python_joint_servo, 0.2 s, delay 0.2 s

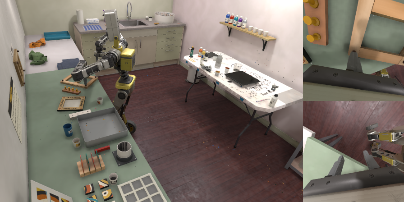R joints 115 57 -120 135 -87 74 -9, 309 -201 111, 0 1 -100, -99 12 0, 60. L joints 76 57 -91 132 76 -86 69, 311 186 53, 0 0 -100, -12 -99 0, 0. Torso joints 437. Base. Camera -582 1846 1097, 11 -82 -56, -98 -18 6
right.servo_j([2.002, 1.001, -2.094, 2.361, -1.517, 1.295, -0.155])
right.gripper.move(0.060)
left.servo_j([1.331, 0.992, -1.590, 2.312, 1.326, -1.497, 1.211])
left.gripper.move(0.000)
torso.move(0.437)
base.move(0.000, 0.000, 0.000)

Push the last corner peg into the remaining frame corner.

right.servo_j([2.003, 0.995, -2.091, 2.355, -1.511, 1.296, -0.156])
left.servo_j([1.291, 0.983, -1.618, 2.282, 1.286, -1.473, 1.197])
